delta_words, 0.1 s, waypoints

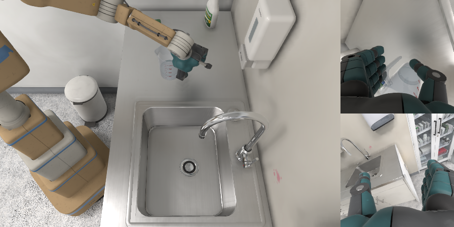R -408 733 -152, 94 34 1, -14 40 -90, 156, tips 0 -96 181, 43 93 184, 14 93 184, -14 93 184, -43 93 184. L 95 834 719, 21 88 43, -45 48 -75, 70, tips 0 50 181, 43 -46 184, 14 -46 184, -14 -46 184, -43 -46 184. Camera 1845, 1 88 48, 100 -1 0

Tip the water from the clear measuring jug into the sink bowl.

R left 1 up 1 tipaway 0 L left 5 near 15 cw 4 close 1t500499500i500500500m500500500r500500500l500500500
